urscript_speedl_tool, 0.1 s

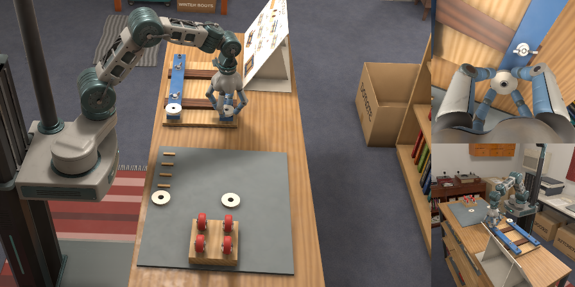R 65 1237 1577, 0 100 -1, 94 0 -34, 52, tips 0 -33 157, 35 0 157, 0 38 156, -34 0 157. Base. Camera 1308, 2 67 75, 100 -2 0

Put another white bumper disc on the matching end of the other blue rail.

speedl(in_tool([0.000, 0.000, 0.000, 0.00, 0.00, 0.00]), a=5)
rq_move(179)
set_thumb([0.000, 0.000, 0.000])
set_index([0.000, 0.000, 0.000])
set_middle([0.000, 0.000, 0.000])
set_ring([0.000, 0.000, 0.000])
set_base([0.000, 0.000, 0.00])
